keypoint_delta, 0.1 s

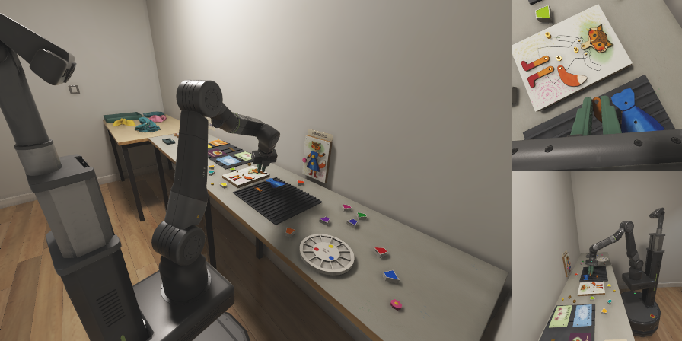R 24 457 1042, -13 88 45, 96 0 27, 12. Base. Camera 1342, 0 40 91, 100 1 0

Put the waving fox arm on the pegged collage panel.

R482509545499500500490500499
